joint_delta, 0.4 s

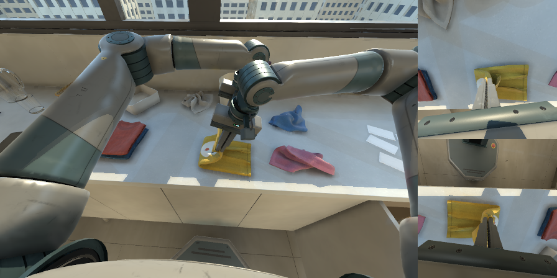R joints 102 26 -90 129 92 -75 109, 449 -3 131, 11 24 -97, 7 97 25, 4. L joints 102 5 -96 84 103 -102 -106, 580 -13 130, -8 25 -97, -8 -97 -24, 3. Torso joints 664. Base. Head 6 47. Camera 135 6 517, 67 7 -74, 10 -99 0

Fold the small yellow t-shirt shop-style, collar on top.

R453595474560433549473498 L479421466440483502515498 T499 B500500500
